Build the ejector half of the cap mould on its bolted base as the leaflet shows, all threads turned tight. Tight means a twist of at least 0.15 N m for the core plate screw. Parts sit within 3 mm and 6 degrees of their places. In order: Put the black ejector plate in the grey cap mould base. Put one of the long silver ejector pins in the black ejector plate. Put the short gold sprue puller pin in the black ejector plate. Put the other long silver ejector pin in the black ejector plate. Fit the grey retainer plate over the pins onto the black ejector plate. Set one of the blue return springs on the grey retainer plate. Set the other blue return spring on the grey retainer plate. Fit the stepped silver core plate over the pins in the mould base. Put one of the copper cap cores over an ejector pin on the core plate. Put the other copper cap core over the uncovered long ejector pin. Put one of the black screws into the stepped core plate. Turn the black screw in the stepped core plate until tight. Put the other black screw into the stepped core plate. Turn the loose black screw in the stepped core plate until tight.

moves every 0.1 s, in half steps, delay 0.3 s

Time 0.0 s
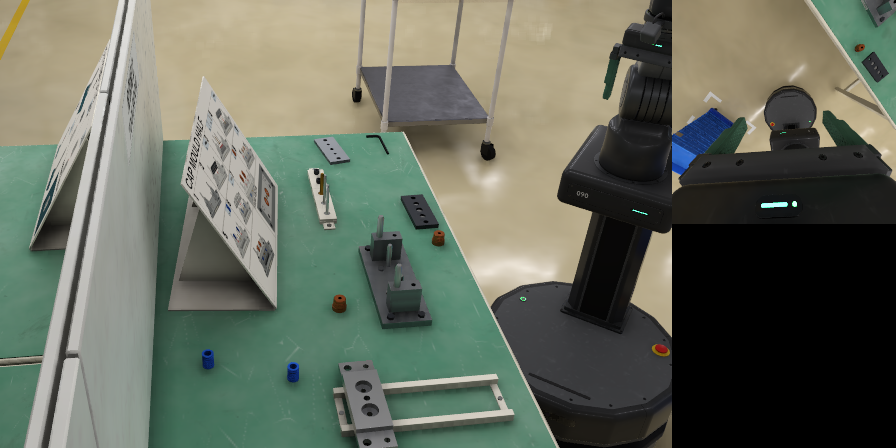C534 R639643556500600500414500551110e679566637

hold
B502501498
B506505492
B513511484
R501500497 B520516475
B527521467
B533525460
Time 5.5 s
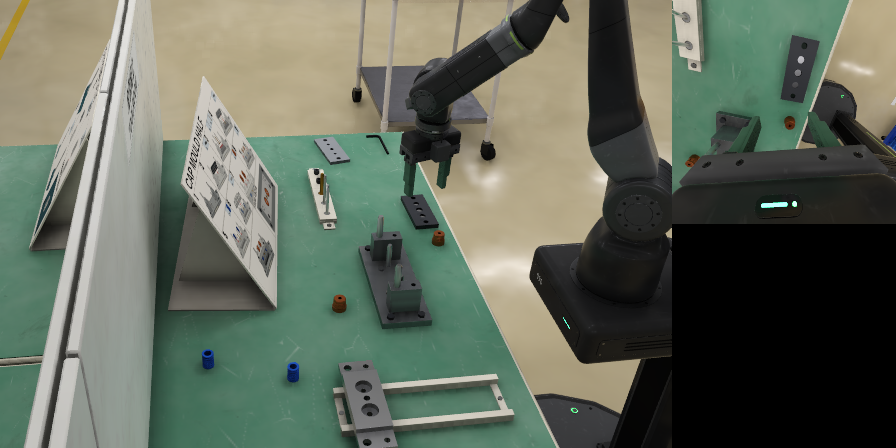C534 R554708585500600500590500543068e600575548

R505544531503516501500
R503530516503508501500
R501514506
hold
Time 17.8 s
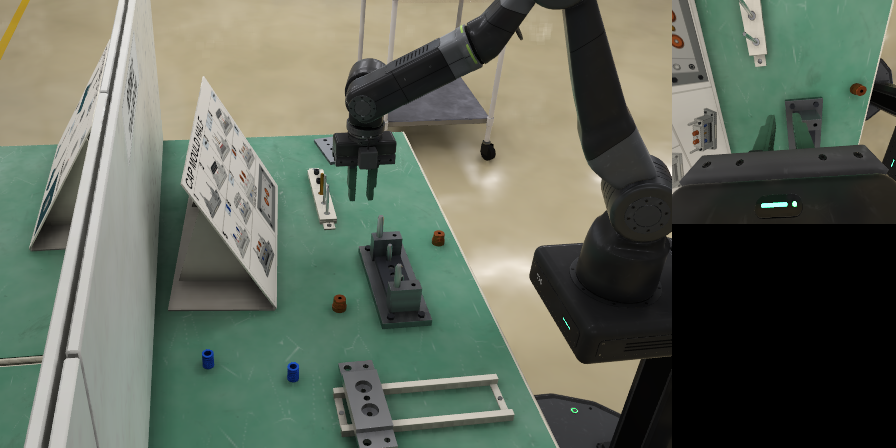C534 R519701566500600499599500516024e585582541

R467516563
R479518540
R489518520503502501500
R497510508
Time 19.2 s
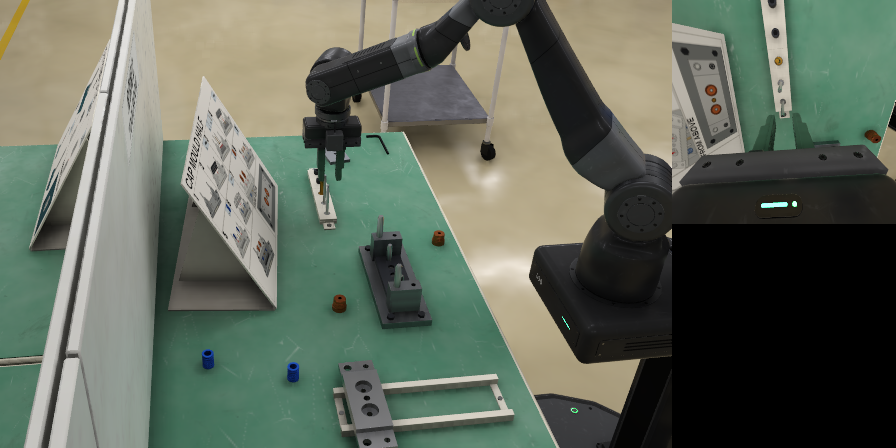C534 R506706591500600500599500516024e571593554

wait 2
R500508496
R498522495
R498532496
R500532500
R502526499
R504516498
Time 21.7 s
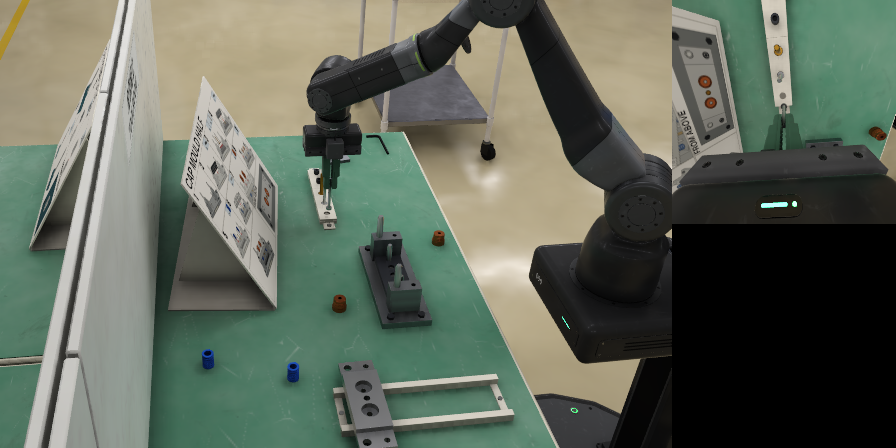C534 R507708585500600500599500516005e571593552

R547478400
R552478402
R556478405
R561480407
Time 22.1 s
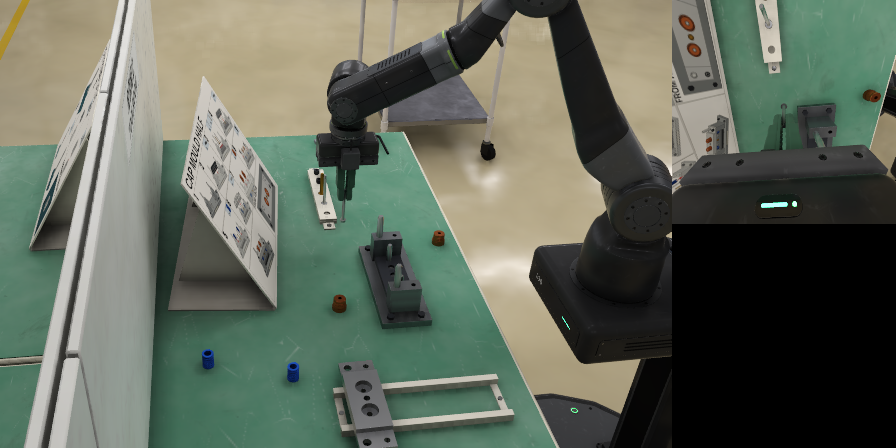C534 R514702564500600501599500516005e580585541

R565482410
R568490412
R568502421
R549532447
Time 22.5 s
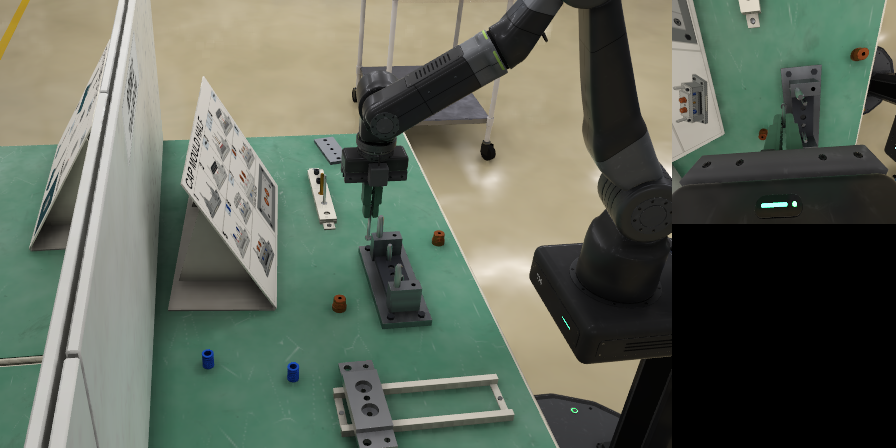C534 R526698543500600501599500516005e592577531

R524560476
R507560492
R501540497
R502518499
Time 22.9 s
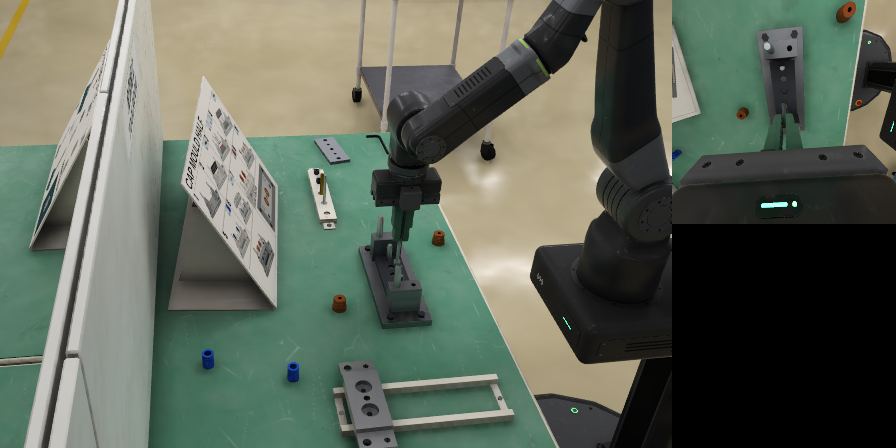C534 R538701530500600501599500516005e601574525

R503504501
hold
hold
hold
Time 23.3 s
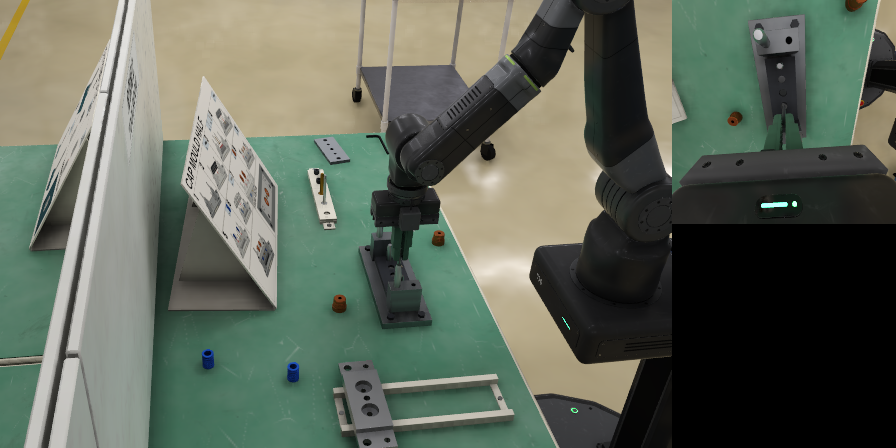C534 R538709529500600500599500516005e594577524

hold
R501500502
hold
hold
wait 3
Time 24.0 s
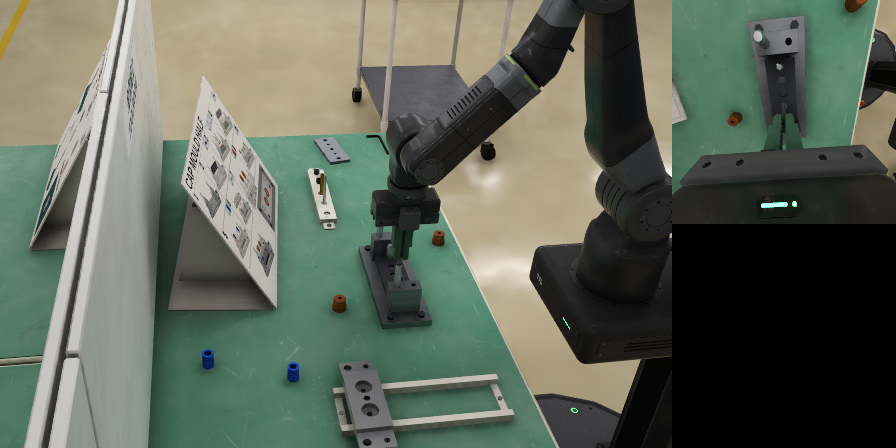C534 R538709529500600500599500516005e594577524

hold
hold
R502500499
R502504499
R502508499
R502510499
R502508499
R503508501
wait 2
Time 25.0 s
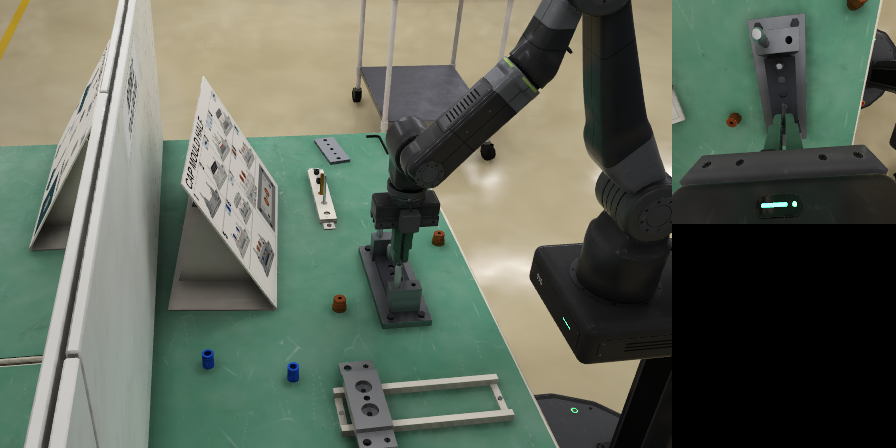C534 R538710529500600500599500516005e593577523

R503502501500500500511
hold
hold
hold
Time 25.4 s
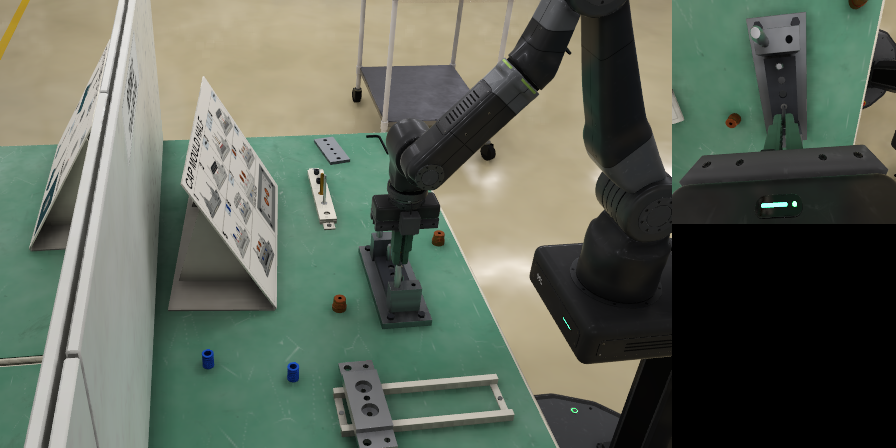C534 R538711529500600500599500516005e592578523

hold
hold
R500480500
R500460504
R492444526
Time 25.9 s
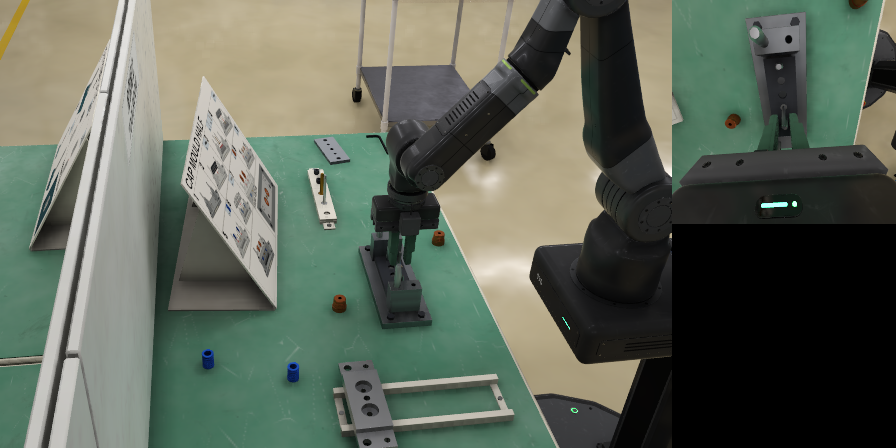C534 R538712529500600500599500516016e592578523

R479442551500500500510
R466462576
R458488593
R455502601
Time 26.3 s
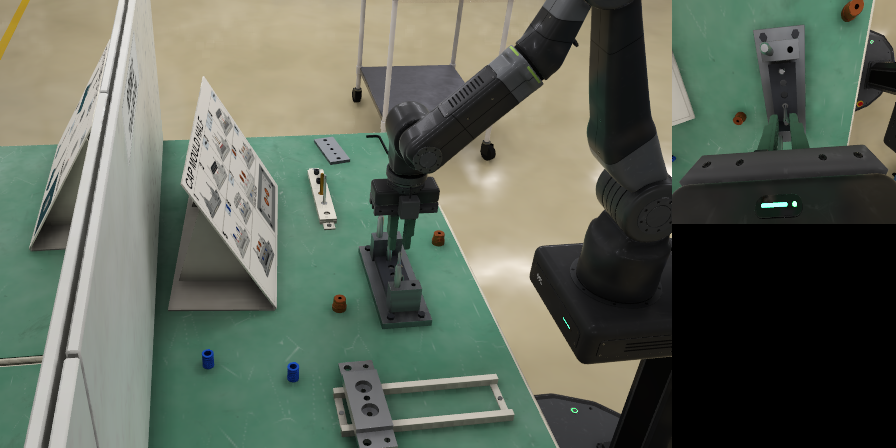C534 R537703533500600500599500516016e597575525

R456502603
R456506603
R458510602
R457512600
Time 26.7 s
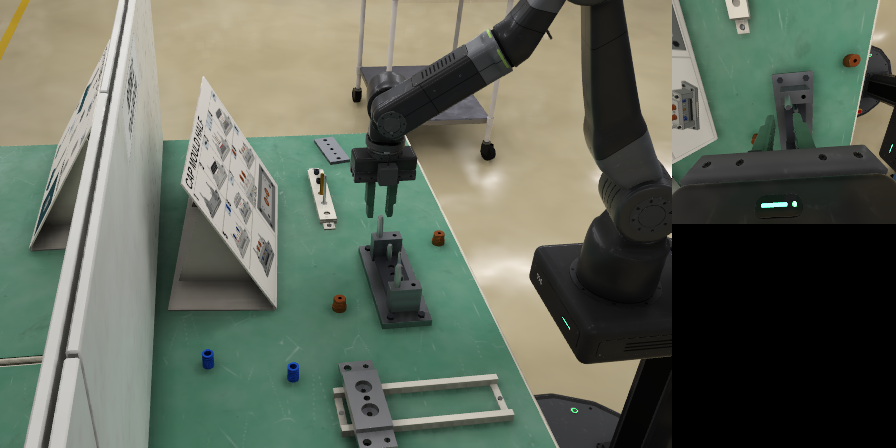C534 R528700552500600500599500516026e593577533

R457512600
R455512601
R457512600
R457514600
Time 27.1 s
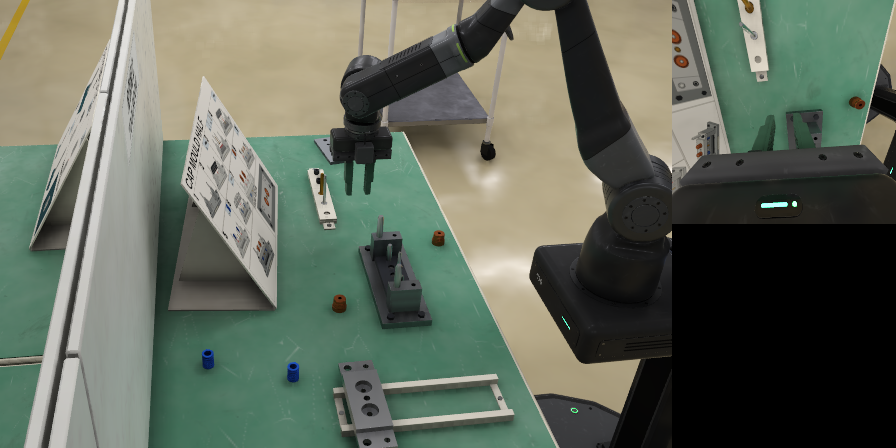C534 R518702574500600500599500516026e583583543

R458514598
R463516589
R469520573
R480522548
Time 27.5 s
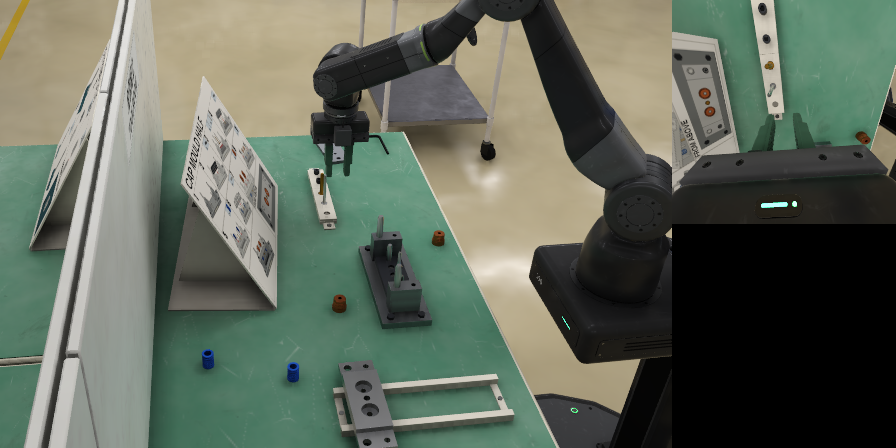C534 R509706596500600500599500516026e574592555

R490520526
R497512508
hold
R502498499
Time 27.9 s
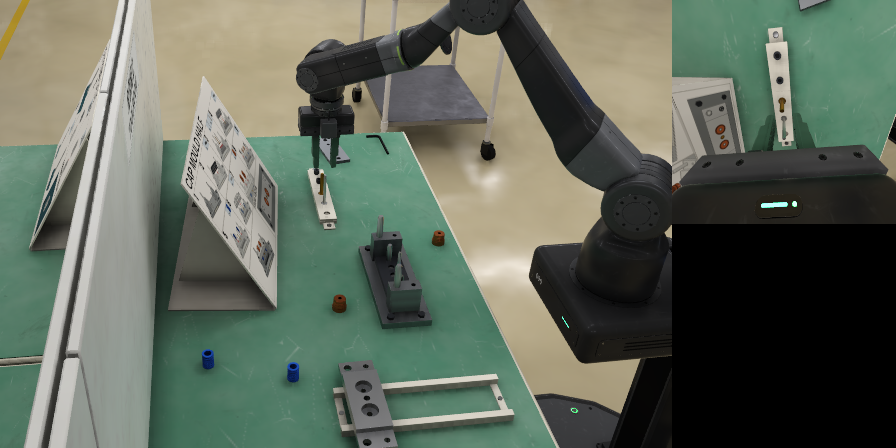C534 R503710610500600500599500516026e567601564

hold
hold
hold
hold
hold
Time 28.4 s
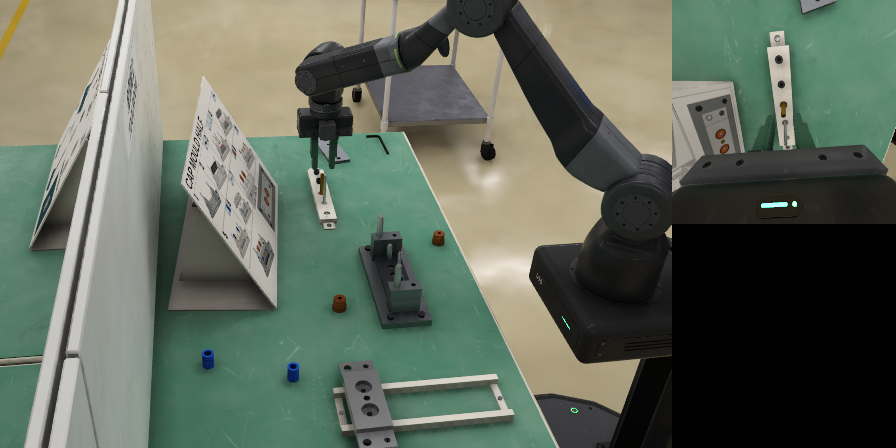C534 R502711611500600500599500516026e566602565

hold
hold
R503498497
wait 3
R503508497
R502520495
R500532496
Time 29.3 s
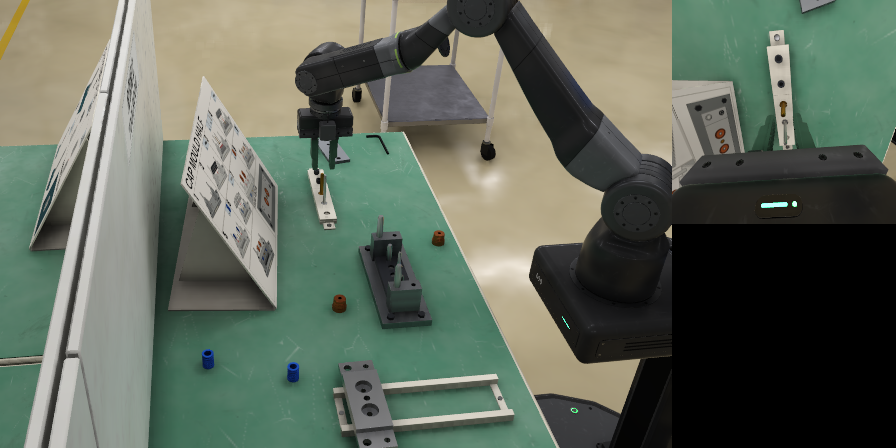C534 R502711611500600500599500516026e566602565

R501534497
R502526499
R502516499
hold
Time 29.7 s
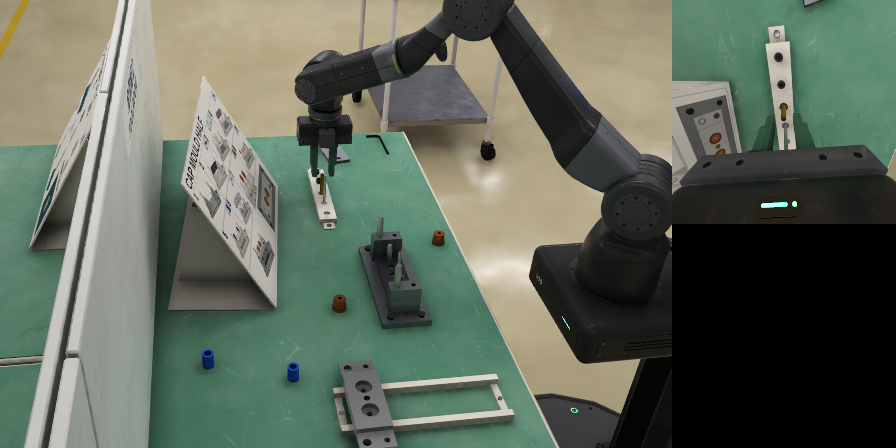C534 R502717610500600500599500516026e564604565

hold
R504498498500500500475
hold
R502498499
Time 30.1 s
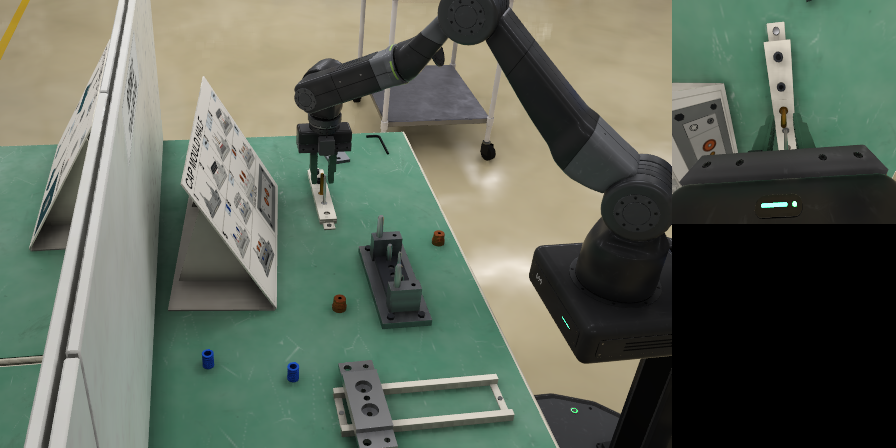C534 R502720610500600500599500516026e563606566

hold
hold
hold
hold
hold
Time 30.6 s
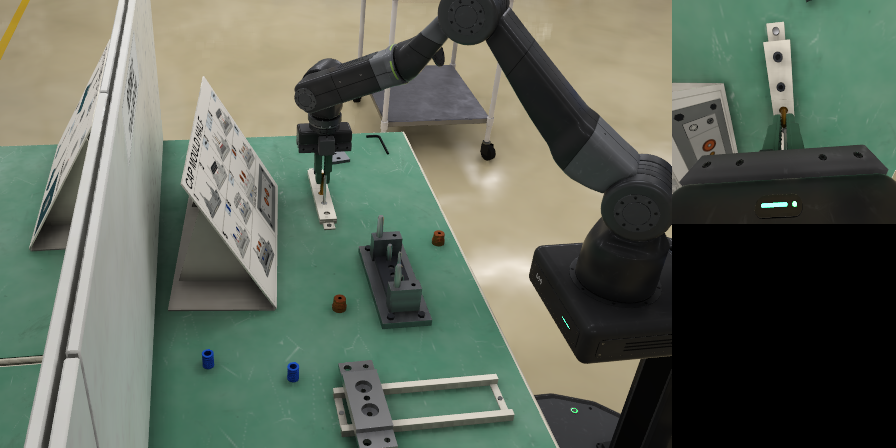C534 R502720610500600500599500516007e563606566

R503478497
R504456494
R509426485
R514410472
R525414449
R535432427
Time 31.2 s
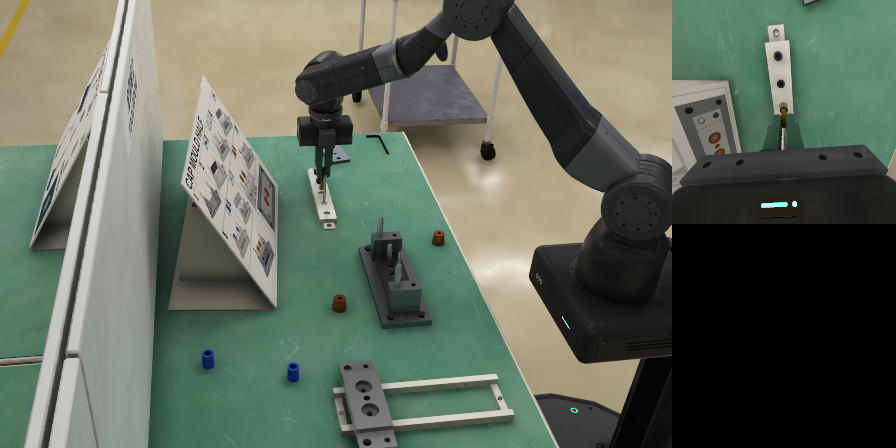C534 R502714609500600500599500516007e564604565

R543456411
R547474400
R550484396
R551484398
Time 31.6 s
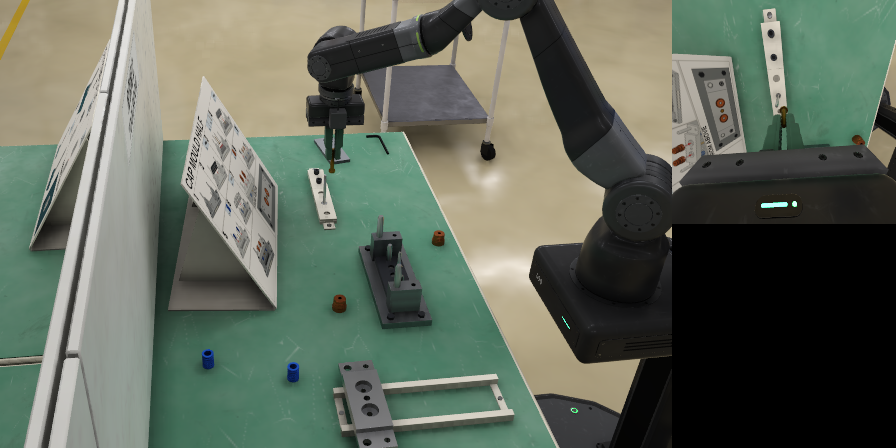C534 R508698597500600500599500516007e574592557

R549482399
R548482397
R550484396
R551490398
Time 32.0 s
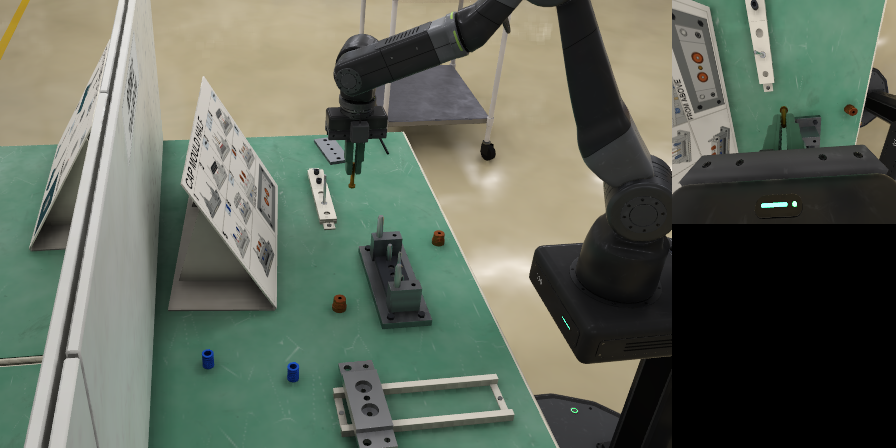C534 R518694576500600500599500516007e585582546

R549502399
R548516402
R543540411
R537560422
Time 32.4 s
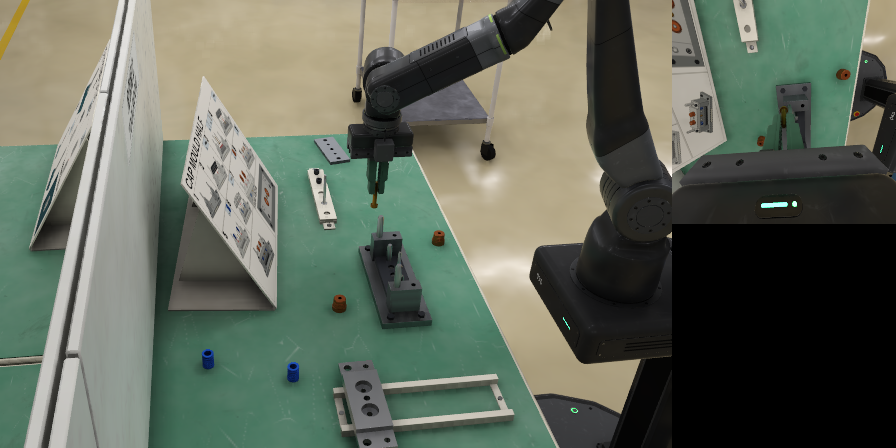C534 R528692554500600501599500516007e596575536

R524576450
R510576478498500501500
R503562497
R503540501
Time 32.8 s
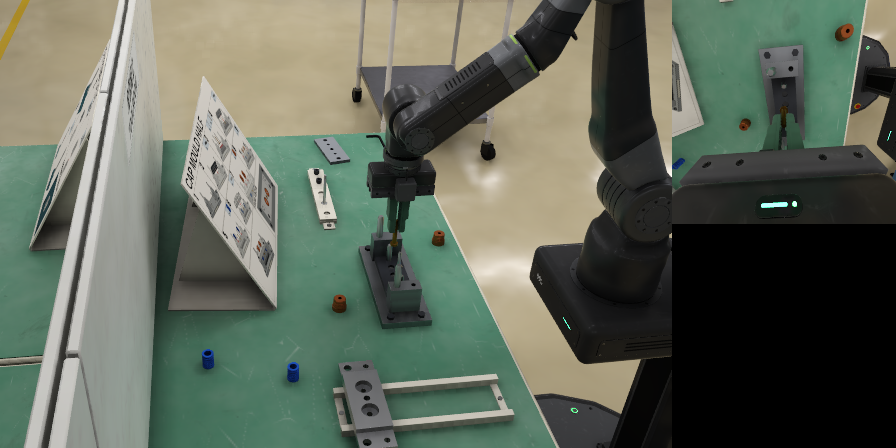C534 R536702536500600501599500516007e599574528

R503518501
hold
hold
hold
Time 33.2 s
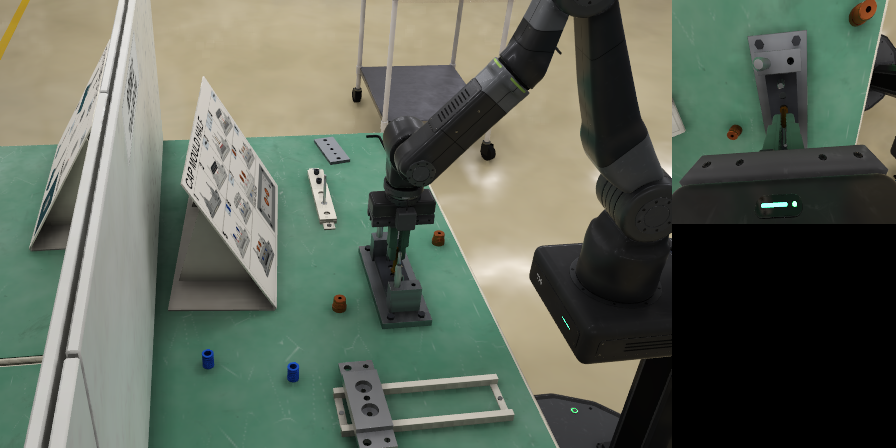C534 R537714535500600500599500516007e590579526

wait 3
R501500502
hold
hold
R502498499
hold
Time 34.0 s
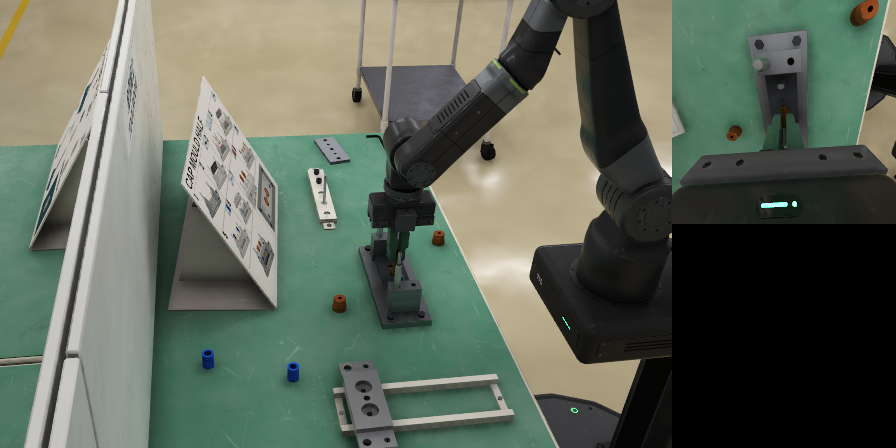C534 R537714535500600500599500516007e589579526

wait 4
R503500497
R503502497502500499500
R501506497
R502508499
R503510501
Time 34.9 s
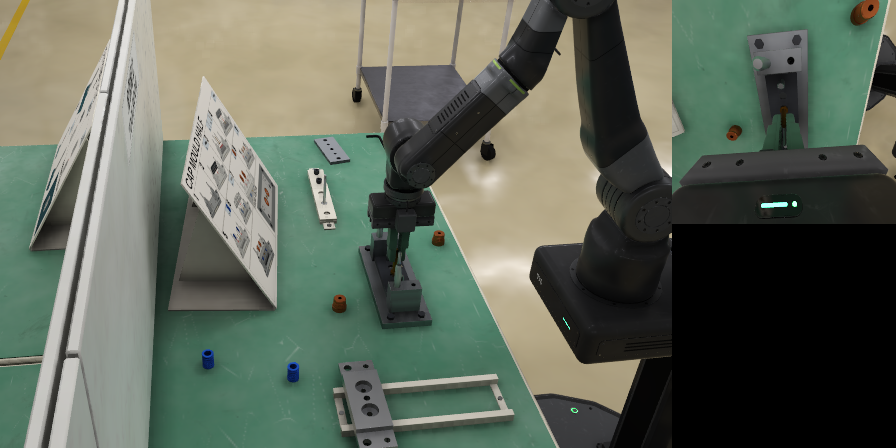C534 R537714535500600500599500516007e589579526

R503508501
hold
hold
R500500500501500502511
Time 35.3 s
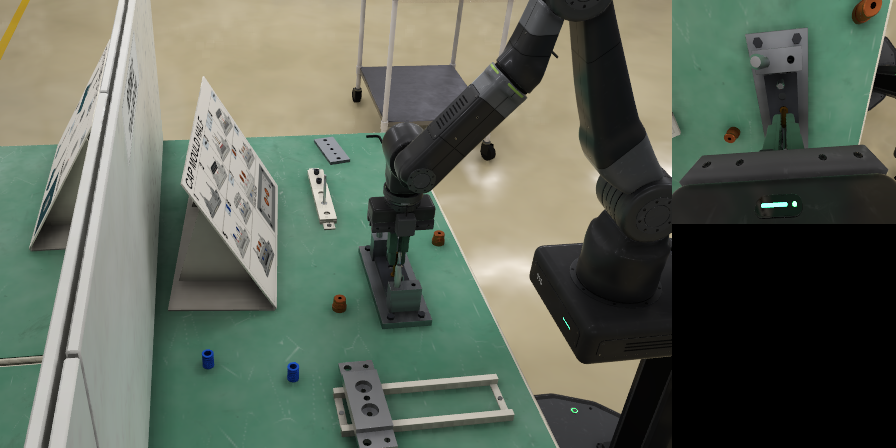C534 R537716535500600501599499516007e588580525

hold
hold
hold
hold
hold
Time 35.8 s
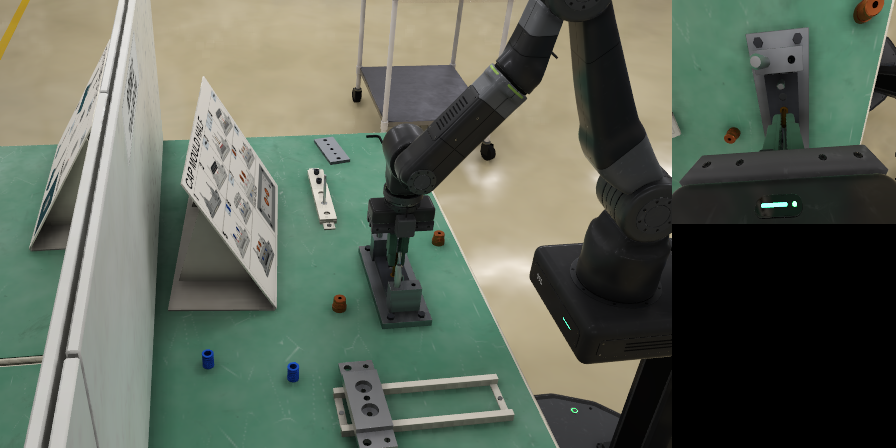C534 R537716535500600501599500516016e587580525

R503478501
R503456501
R497428508
R490416522500500500506
R475438553
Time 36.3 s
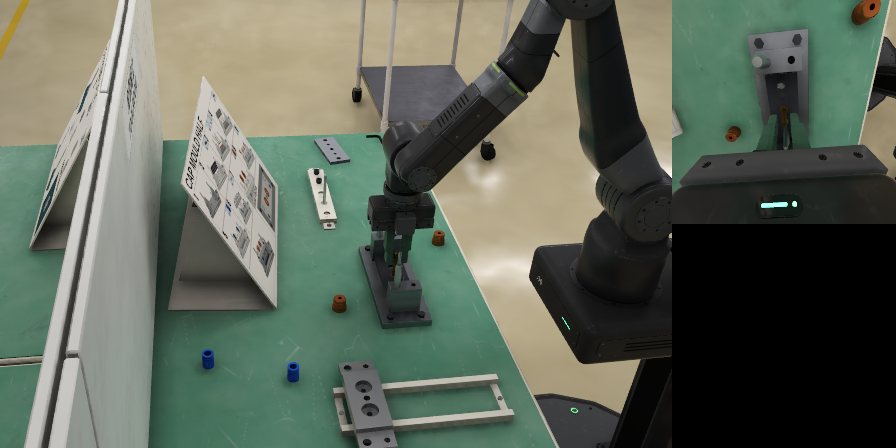C534 R537714535500600501599500516018e588580525

R459472584
R450496599
R449502602
R451504601500500500500
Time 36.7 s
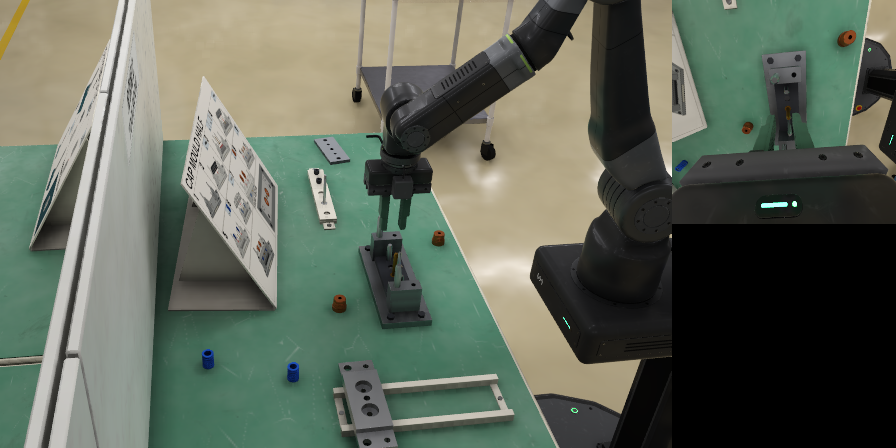C534 R534700540499600501599500516024e598575529

R451504601
R450506599
R450506599
R451504601
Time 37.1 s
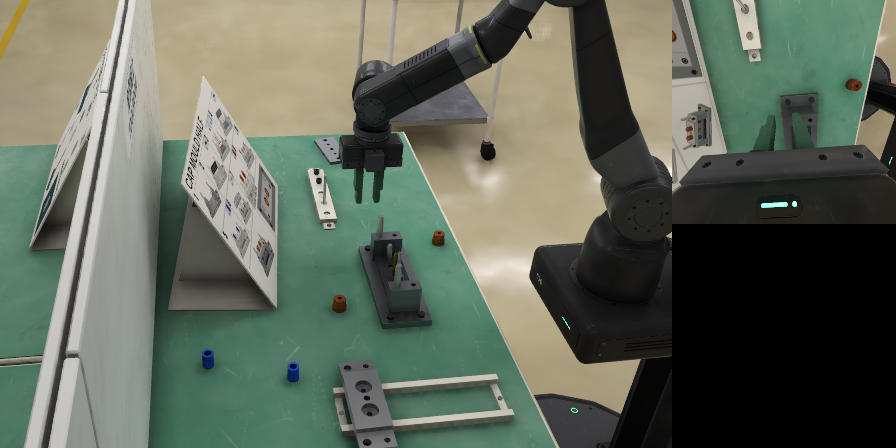C534 R522700564500600500599500516024e588579538

R452504598
R456510588
R463514574
R476518550
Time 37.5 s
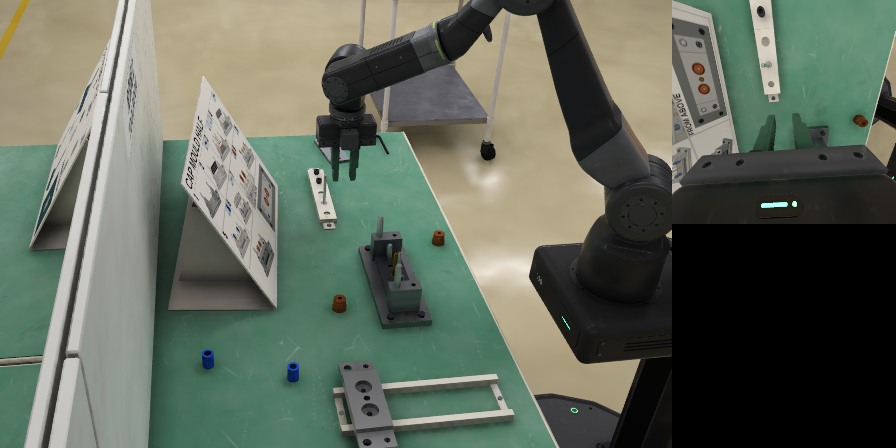C534 R511702586500600500599500516024e578587549

R488518527
R496512511
hold
hold
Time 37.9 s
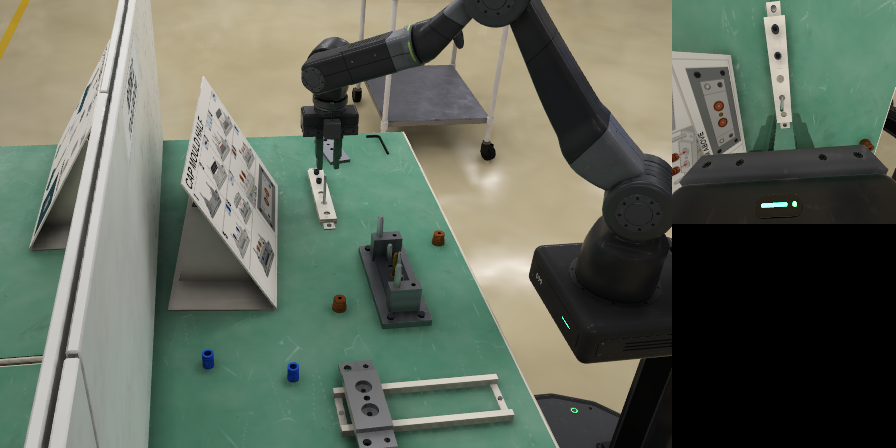C534 R504705600500600500599500516024e570595558

hold
hold
hold
R503496497
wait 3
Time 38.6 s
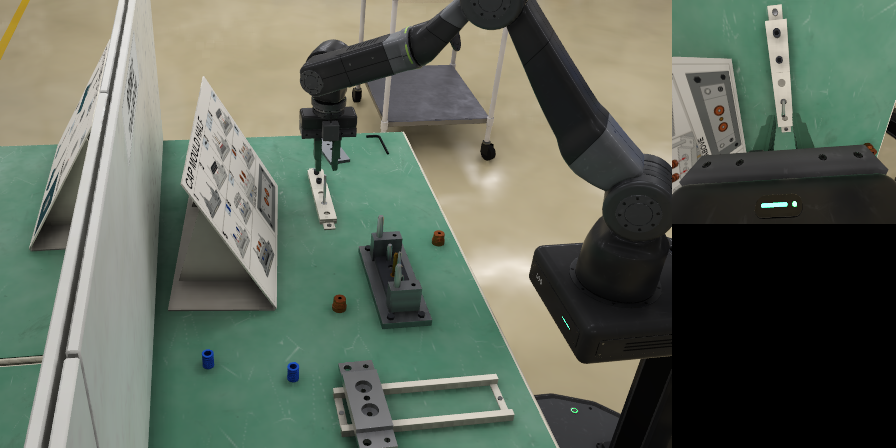C534 R504706601500600500599500516024e569597559

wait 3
R501510497
R499524498498500501500
R499532498
R502532499
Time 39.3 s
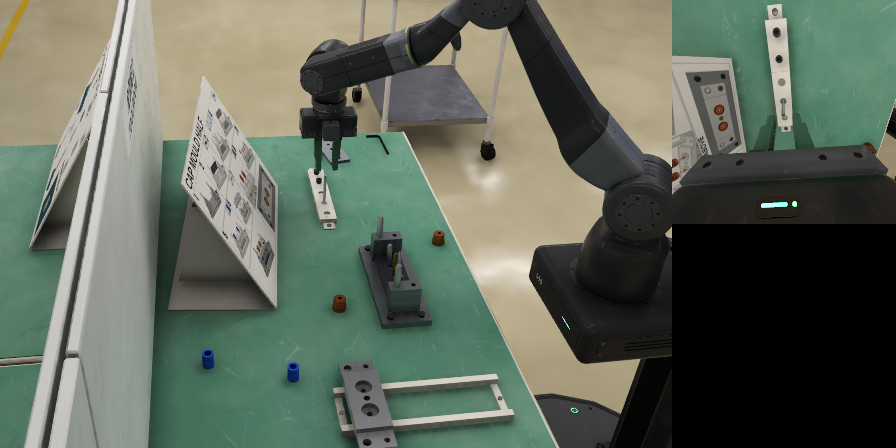C534 R504706601500600500599500516024e569596559

R504526498
R502516499
R502508499
hold
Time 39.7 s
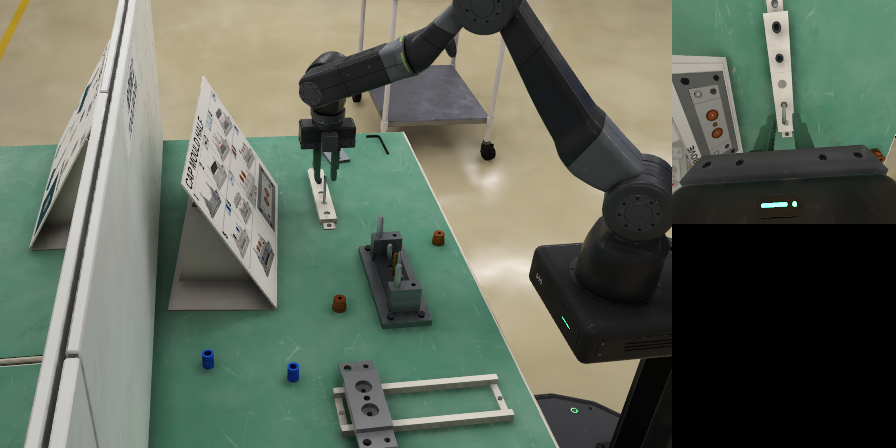C534 R503713601500600499599500516024e567599560

hold
R503498497500500500477
hold
R502498499
hold
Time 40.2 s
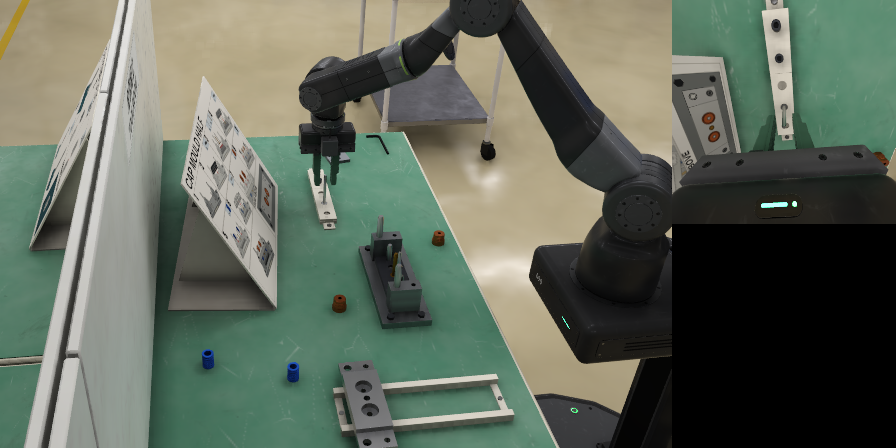C534 R503715601500600500599500516024e566600560

R502498499
hold
hold
hold
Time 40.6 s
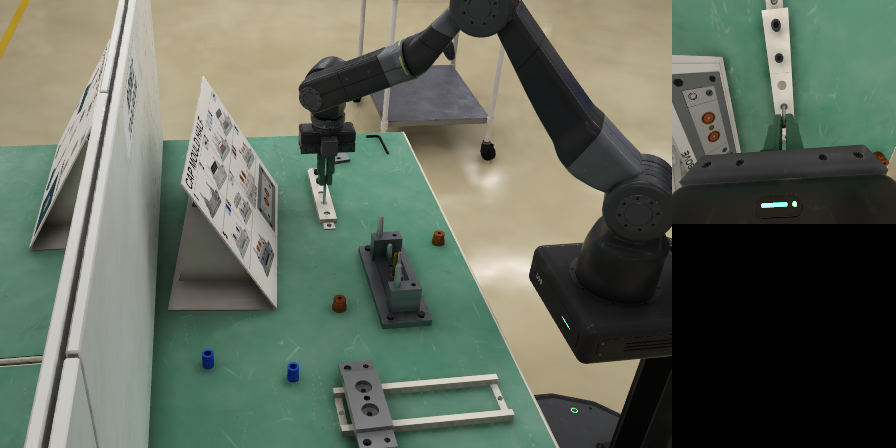C534 R503715601500600499599500516005e566600560

R503480497
R505462491
R517446470
R531440447
R543442426
R547450415
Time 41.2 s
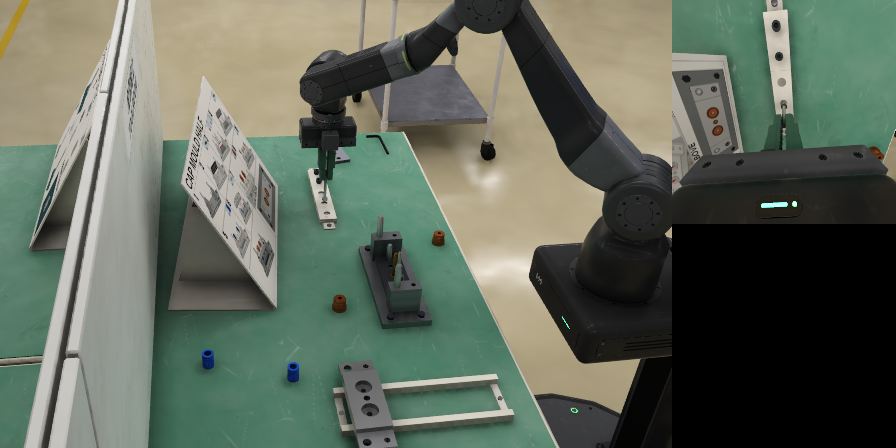C534 R504710599500600499599500516005e567598559

R550456412
R550458412
R550458412
R550458412
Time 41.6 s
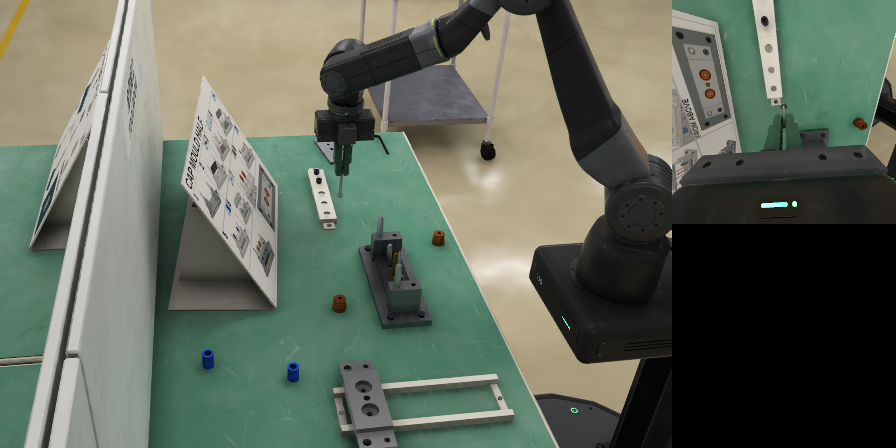C534 R511700586500600500599500516005e578587550

R550462412
R552468411
R553484408
R551506409
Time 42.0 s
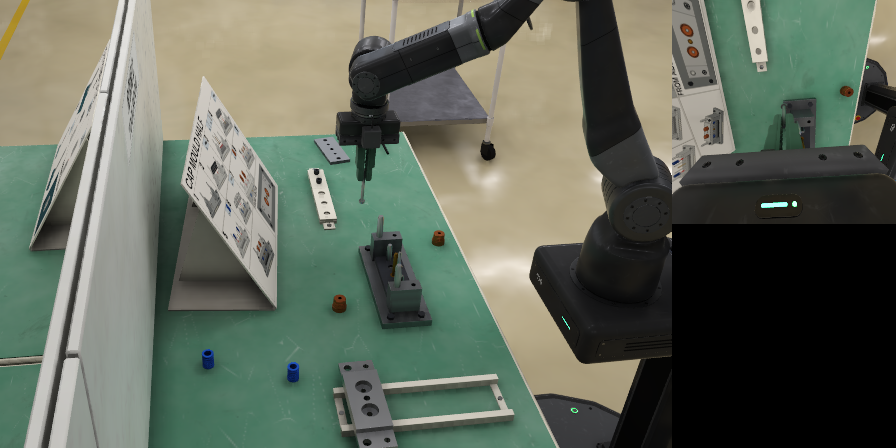C534 R523690565500600500599500516005e592578540

R542542427
R529570448
R515582474
R505576491
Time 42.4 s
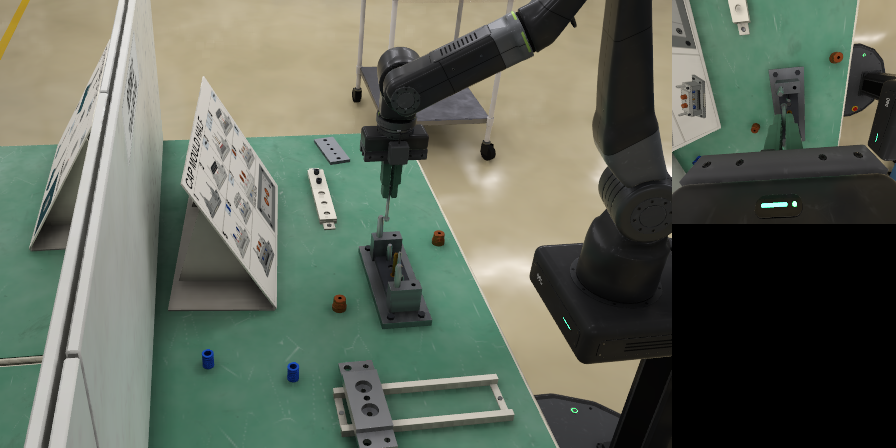C534 R532688548500600500599500516005e604573532

R502556499
R502536499
R503516501
hold
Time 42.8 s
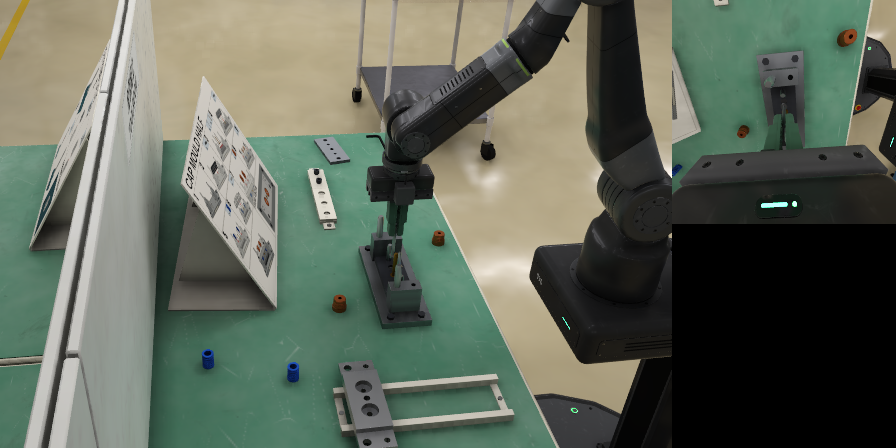C534 R536706541500600500599500516005e596576529

hold
R502498499
hold
hold
